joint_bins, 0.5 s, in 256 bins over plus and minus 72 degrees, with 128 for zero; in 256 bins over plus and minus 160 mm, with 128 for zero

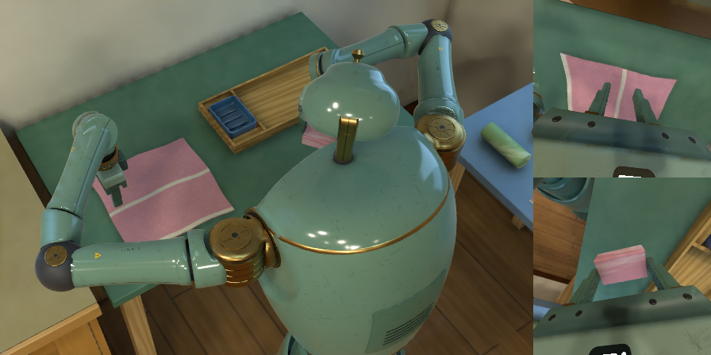R joints 106 45 -82 136 138 -119 6, 369 -158 938, 1 -2 -100, 81 58 0, 81. L joints 101 68 -80 111 133 -120 -7, 475 343 929, 0 0 -100, 100 -3 0, 40. Torso joints 223. Base. Camera -469 564 2169, 51 -34 -79, -55 -84 1

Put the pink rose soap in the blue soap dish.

129 114 126 105 126 126 137 165 128 128 128 128 128 128 128 94 128 128 128 128
